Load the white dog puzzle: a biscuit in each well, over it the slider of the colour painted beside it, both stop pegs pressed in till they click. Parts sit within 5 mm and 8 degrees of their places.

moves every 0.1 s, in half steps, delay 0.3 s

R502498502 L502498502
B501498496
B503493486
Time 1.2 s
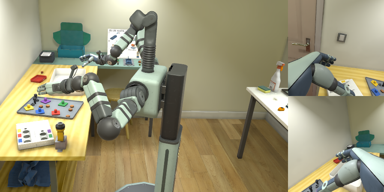C524 R410647699412542478468480592081t513490603i518589604m503590605r489590602e495590717 L399637571461549578590504543081t513510603i518411604m503411605r489410602e476645499

B506487473
L502498508 B510480459
B512473447
B514468437
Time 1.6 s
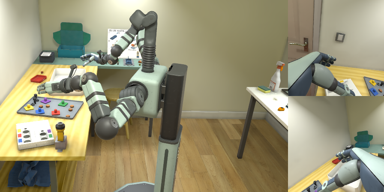C524 R412646703411542481470480593081t513490603i518589604m503590605r489590602e496590719 L397637575463549579591503541081t513510603i518411604m503411605r489410602e474645501

R504500501 B515464429
B516463425
B515462424
B515463425
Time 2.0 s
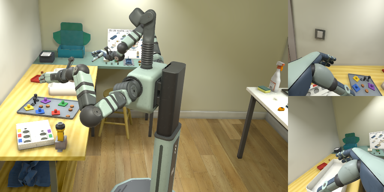C524 R425647734409542495486480597081t513490603i518589604m503590605r489590602e509591734 L390637610476549584597503525081t513510603i518411604m503411605r489410602e455644521

B515464429
R504498500 B514468435
B512471442
B510477453
